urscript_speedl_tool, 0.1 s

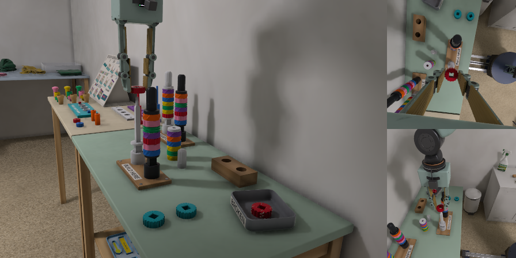R -155 122 891, -1 100 -1, -87 -1 -49, 44. Camera 377, 1 27 96, 100 -3 0

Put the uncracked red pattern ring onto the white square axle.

speedl(in_tool([-0.001, -0.002, 0.000, 0.00, 0.00, 0.00]), a=5)
rq_move(205)
